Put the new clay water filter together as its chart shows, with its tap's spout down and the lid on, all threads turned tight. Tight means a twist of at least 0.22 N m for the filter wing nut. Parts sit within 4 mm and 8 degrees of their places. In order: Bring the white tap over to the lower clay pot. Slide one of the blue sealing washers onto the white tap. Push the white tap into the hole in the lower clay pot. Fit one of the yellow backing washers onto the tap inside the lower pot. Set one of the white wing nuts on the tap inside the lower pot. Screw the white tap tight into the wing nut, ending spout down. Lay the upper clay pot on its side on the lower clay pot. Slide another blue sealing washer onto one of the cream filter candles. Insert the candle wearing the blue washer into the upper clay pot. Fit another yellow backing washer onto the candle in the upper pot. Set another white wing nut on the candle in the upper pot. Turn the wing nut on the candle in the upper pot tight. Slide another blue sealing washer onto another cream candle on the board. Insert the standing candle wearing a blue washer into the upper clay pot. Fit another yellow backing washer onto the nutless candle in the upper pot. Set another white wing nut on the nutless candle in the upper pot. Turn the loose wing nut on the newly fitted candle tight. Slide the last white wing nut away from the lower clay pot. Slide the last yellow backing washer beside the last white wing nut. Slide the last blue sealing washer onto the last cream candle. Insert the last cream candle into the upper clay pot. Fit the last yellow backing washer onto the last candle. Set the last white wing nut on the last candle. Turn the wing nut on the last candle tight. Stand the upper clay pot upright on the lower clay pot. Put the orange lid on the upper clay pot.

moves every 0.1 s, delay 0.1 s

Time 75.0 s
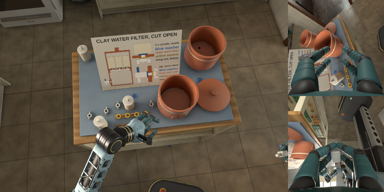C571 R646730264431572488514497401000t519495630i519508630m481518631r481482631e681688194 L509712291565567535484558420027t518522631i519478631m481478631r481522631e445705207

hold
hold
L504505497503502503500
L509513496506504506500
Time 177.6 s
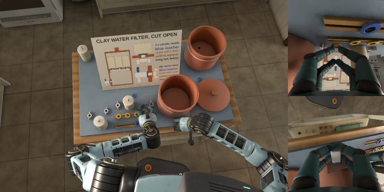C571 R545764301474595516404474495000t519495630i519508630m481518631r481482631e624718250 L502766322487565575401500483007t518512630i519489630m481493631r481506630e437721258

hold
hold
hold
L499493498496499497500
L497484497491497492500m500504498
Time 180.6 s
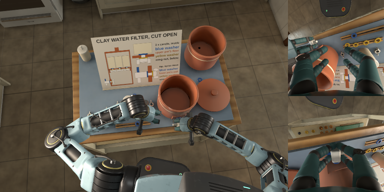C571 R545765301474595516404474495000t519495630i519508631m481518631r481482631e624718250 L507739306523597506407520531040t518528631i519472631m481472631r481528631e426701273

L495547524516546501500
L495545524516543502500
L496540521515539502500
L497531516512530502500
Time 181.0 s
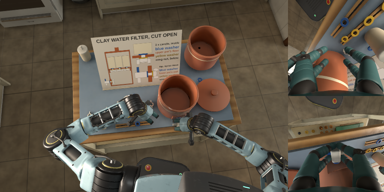C571 R545765301474595516404474495000t519495630i519508631m481518631r481482631e624718250 L506754314527596509435511575040t518528631i519472631m481472631r481528631e425701272

L498521511508521501500
L499511506505511501500
hold
L500501500
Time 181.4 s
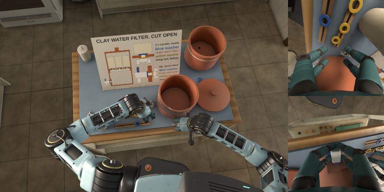C571 R545765301474595516403474496000t519495630i519508631m481518631r481482631e624718250 L505763319528595512459501591040t518528631i519472631m481472631r481528631e426702272

hold
Ri500497498
hold
L500503499
L500507499
L500514499
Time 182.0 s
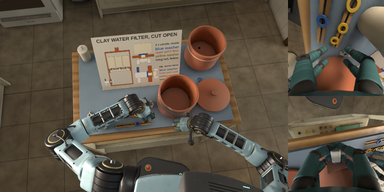C571 R545765301474595516404474496000t519495630i519508630m481518631r481482631e624718250 L505764319528595512460500592040t518528631i519472631m481472631r481528631e426702272

L500520499
L499521499
L500518498
L500511498
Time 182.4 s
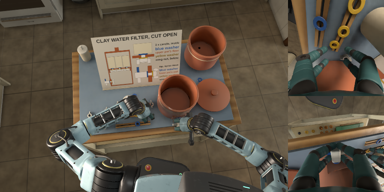C571 R545765301474595516404474496000t519495630i519508630m481518631r481482631e624718250 L505769319528595512460500592040t518528631i519472631m481472631r481528631e427704271

hold
L500502499
hold
hold
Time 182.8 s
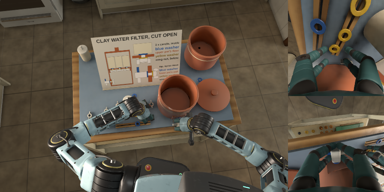C571 R545765301474595516404474495000t519495630i519508630m481518631r481482631e624718250 L505772319528595512460500592040t518528631i519472631m481472631r481528631e427705271

Lt500498500i500502500m500502500r500498500
Lt500495500i500505500m500505500r500495500
hold
Lt500495500i500505500m500505500r500495500
Lt500495500i500504500m500504500r500495500
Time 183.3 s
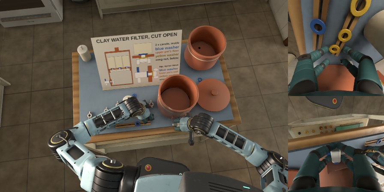C571 R545765301474595516404474495000t519495630i519508630m481518631r481482631e624718250 L505772319528595512460500592032t518524631i519476631m481476631r481524631e427705271

Lt500495500i500504500m500504500
Lt501500500i500504500m500504500r500496500
Lt500501500i500504500m500504500r500496500
Li500504500m500504500r500496500
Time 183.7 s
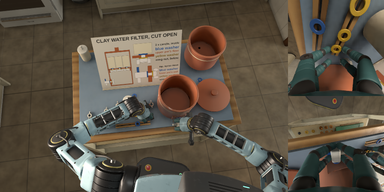C571 R545765301474595516404474496000t519495630i519508630m481518631r481482631e624718250 L505772319528595513460500592025t518521631i519480631m481481631r481519631e427705271

Li500504500m500504500r500496500
Li500504500m500504500r500496500
Li500504500m500504500r500496500
Li500499500m500504500r500496500
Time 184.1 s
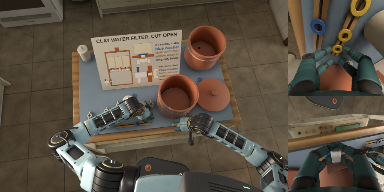C571 R545765301474595516404474495000t519495630i519508630m481518631r481482631e624718250 L505772319528595512460500592023t518522631i519484631m481486631r481514631e427705271

Li500499500m500504500r500496500
Lm500504500r500496500
Lm500504500r500496500
Lm500504500r500496500
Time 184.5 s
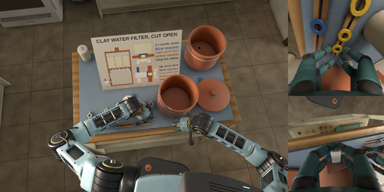C571 R545765301474595516404474495000t519495630i519508630m481518631r481482631e624718250 L505772319528595512460500592023t518522631i519483631m481490631r481509631e427705271

Lm500504500r500496500
Lt500498500i500502500m500501500r500499500
Lt500493498i500509497m500507496r500492496
Lt500488496i500516493m500514492r500486492
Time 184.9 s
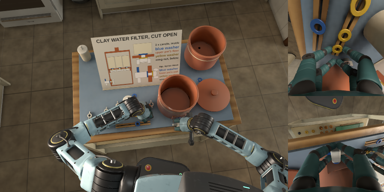C571 R545765301474595516404474495000t519495630i519508630m481518631r481482631e624718250 L505772319528595512460500592022t518522631i519484631m481493631r481507631e427705271

Lt500487495i500519491m500517490r500483490
Lt500490497i500515494m500513494r500487493
L500498499t500495499i500508497m500507497r500493497
L500496499i500507498m500506498r500494498
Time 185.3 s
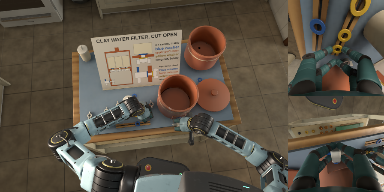C571 R545765301474595516404474495000t519495630i519508630m481518631r481482631e624718250 L505772319528595512460500592019t518520631i519485630m481494630r481505630e427705271

Ri500496499 L500493499m500506497r500494497
L501489499
L501487499
L501487499
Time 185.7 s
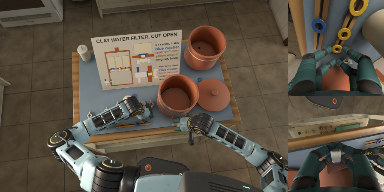C571 R545765301474595516404474495000t519495630i519508630m481518631r481482631e624718250 L505770319528595512460500591020t518520631i519484631m481494630r481506630e427704271

L500490499
hold
hold
hold
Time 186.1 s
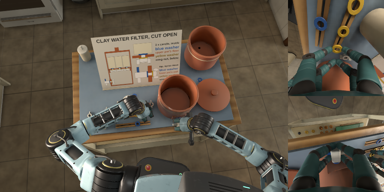C571 R545765301474595516404474495000t519495630i519508631m481518631r481482631e624718250 L505767319528595512460500591020t518520631i519484631m481494630r481506630e426703271

L503499493500505500500
L505500486500511500500
L508500475500521500500
L509501468500527499500
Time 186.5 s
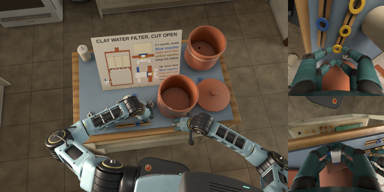C571 R545765301474595516404474496000t519495630i519508631m481518631r481482631e624718250 L506767317529595511466500594020t518520631i519484631m481494630r481506630e426703271

L509504467500528499500
L509507472500524499500t500494498i500511496m500508496r500492496
L506510481500516499500t500493497i500513495m500510495r500490495
L504511490t500495498i500508497m500506497r500494497
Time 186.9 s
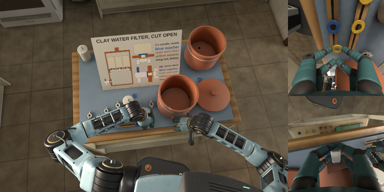C571 R545764301474595516404474495000t519495630i519508631m481518631r481482631e624718250 L508769307531595502494500600020t518520631i519484631m481494630r481506630e425702270

L501510495t500496499
L501507498
hold
hold
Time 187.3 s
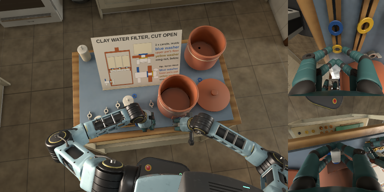C571 R545765301474595516404474496000t519495630i519508631m481518631r481482631e624718250 L509772305532595500499500600020t518521631i519485631m481494630r481506630e425703270

hold
Lt500496499i500506498m500505498r500495498
Lt500499499i500502499m500502499r500498499
Lt500501500i500499500m500499500r500501500
Lt500503500i500497500m500497500r500503500
Lt500505500i500495500m500495500r500505500
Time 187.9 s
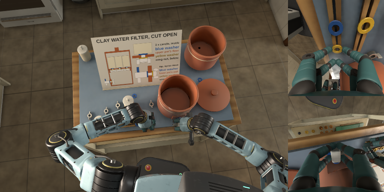C571 R545765301474595516404474495000t519495630i519508631m481518631r481482631e624718250 L509772305532595501499500600022t518522630i519484631m481493630r481507630e426703270

Ri500497498 Lt500508500i500492500m500484500r500516500
Lt500504500m500485501r500515501
Lt500498501r500512501
Ri500497499
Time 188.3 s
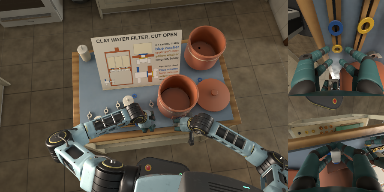C571 R545765301474595516404474495000t519495630i519508630m481518631r481482631e624718250 L509772305532595501499500600036t518528631i519477631m481481630r481519631e426703270

L500499500500500497500m500497500
L500497501500500492500
L499497501500500486500
L498497500500500480500
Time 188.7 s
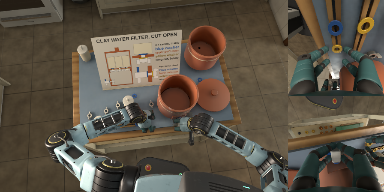C571 R545765301474595516404474495000t519495630i519508630m481518631r481482631e624718250 L509772306535594500499500600034t518525631i519475631m481476631r481524631e425703270

L496498499501500477500
L495498500501500475500
L494498500501500474500
Ri500496499 L494499501501500475500
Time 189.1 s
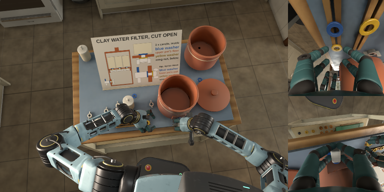C571 R545765301474595516404474495000t519495630i519508630m481518631r481482631e624718250 L509771306555583500499501600034t518525631i519475631m481475631r481524631e420697265

L495500501501499479500
L497501500501499485500
L498500500501499491500
hold
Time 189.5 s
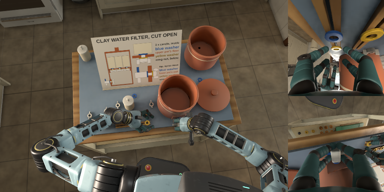C571 R545765301474595516404474495000t519495630i519508631m481518631r481482631e624718250 L508770306574568501499500600034t518525631i519475631m481475631r481524631e417695262

hold
hold
hold
hold
hold
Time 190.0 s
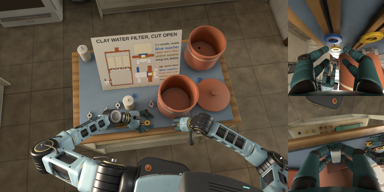C571 R545765301474595516403474495000t519495630i519508631m481518631r481482631e624718250 L507770306576565501499500600034t518525631i519475631m481475631r481524631e417696261

hold
L502499499
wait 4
Lt500494500i500504500m500504500r500495500
hold
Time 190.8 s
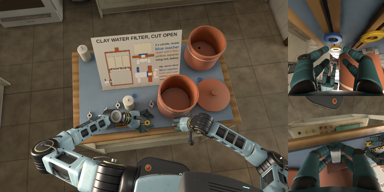C571 R545765301474595516403474495000t519495630i519508631m481518631r481482631e624718250 L508770306576565501499500600033t518524632i519475631m481475631r481524631e417696261

Lt500494499i500504500m500504500r500495499
Lt500494499i500504500m500504500r500495499
Lt500494500i500504500m500504500r500495500
Lt501500500i500499500m500504500
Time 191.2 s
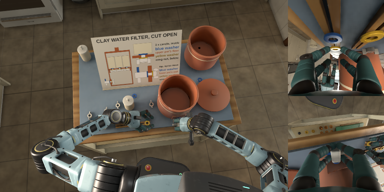C571 R545765301474595516403474495000t519495630i519508631m481518631r481482631e624718250 L508770306576565501499500600022t518517631i519479631m481480631r481518631e417696261

Lm500504500r500496500
Lm500504500r500496500
Lm500504500r500495500
Lm500504500
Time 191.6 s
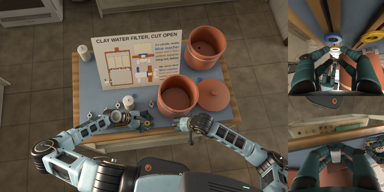C571 R545765301474595516403474495000t519495630i519508631m481518631r481482631e624718250 L508770306576565501499500600024t519518631i519478631m481485631r481513631e417696261

Lm500504500r500496500
Lm500504500r500496500
Lm500504500r500496500
Lm500504500r500496500
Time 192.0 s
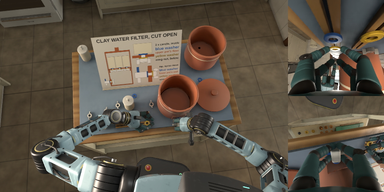C571 R545765301474595516403474496000t519495630i519508631m481518631r481482631e624718250 L508770306576565501499500600024t519518631i519478631m481489631r481509631e417696261

Ri500497498 Lm500504500r500496500
Lm500504500
Lt499498499i500503499m500502499r500497499
Ri500497499 Lt499493498i500511497m500510495r500490495
Lt500496500i500504500m500504500r500498500
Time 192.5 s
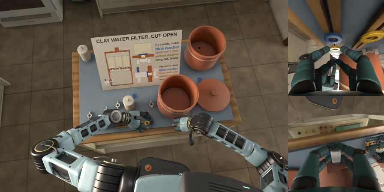C571 R545765301474595516403474495000t519495630i519508630m481518631r481482631e624718250 L508770306576565501499500600023t519517631i519478631m481492631r481506631e417696261

Lt500497499i500505499m500506498r500493497
Lt500493497i500513496m500513494r500486493
Lt500489495i500520492m500519489r500480488
Lr500481489
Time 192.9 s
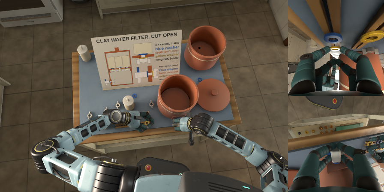C571 R545765301474595516403474496000t519495630i519508630m481518631r481482631e624718250 L508770306576565501499500600020t518516630i519480631m481493631r481505631e417696261

L501498498t500489496m500519490r500480490
L501494498
L501489499499500500500r500481489
L502479500495497502500
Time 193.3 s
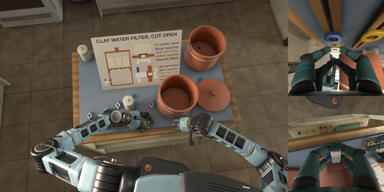C571 R545765301474595516403474495000t519495630i519508630m481518631r481482631e624718250 L508770306576565501499500600019t518515630i519480631m481494631r481504631e417695261

L504467501489494505500
Ri500496499 L508455503480489509500
L511446505472484514500
L513440506466480518500
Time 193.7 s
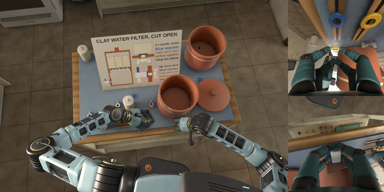C571 R545765301474595516403474496000t519495630i519508630m481518631r481482631e624718250 L509761307573568499493510599019t518515630i519480631m481494631r481504631e415690263

L514437507464476522500
L515436507464474524500
L516436508466472526500
L519440509467471528500
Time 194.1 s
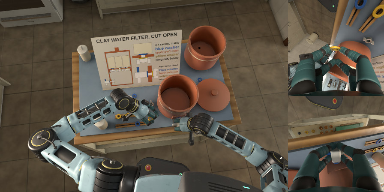C571 R545765301474595516403474496000t519495630i519508631m481518631r481482631e624718250 L512742309559579487465541584019t518515630i519480631m481494631r481504631e419690271

L525448512469470529500
L534460516472469531500
L544475521474469532500
L552490524477468534500e586492556
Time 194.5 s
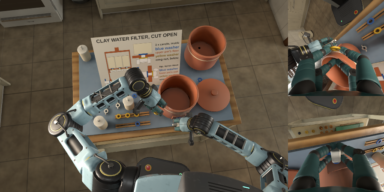C571 R545765301474595516403474496000t519495630i519508631m481518631r481482631e624718250 L519725312540588473428548550019t518515630i519480631m481494631r481504631e434694288

L555503525480468535500e586480548
L552516523484470534500e580473537
L544529521488473531500e574476525
L532541516492479524500
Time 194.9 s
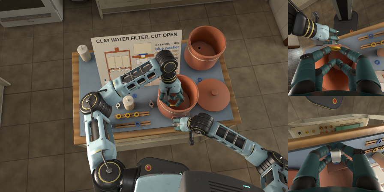C571 R545765301474595516403474496000t519495630i519508631m481518631r481482631e624718250 L534725321517590460403523511019t518515630i519480631m481494631r481504631e460690304

L519552511496486516500
L509559506499492508500
L503564503
L500563501501499501500
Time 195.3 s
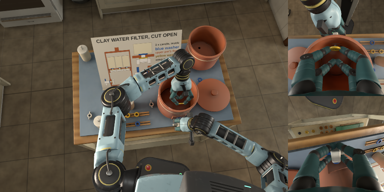C571 R545765301474595516404474495000t519495630i519508631m481518631r481482631e624718250 L543739325504589455400500491019t518515630i519480631m481494631r481504631e477689307

L499559500
L500550500
L500541499
L500530499
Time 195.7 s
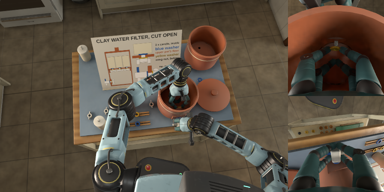C571 R545765301474595516404474496000t519495630i519508631m481518631r481482631e624718250 L543758326504589455401499490019t518515630i519480631m481494631r481504631e481696304

L499520498
Ri500497498 L499512498i499519492r500481489
L499506499i499519492
Li499519492
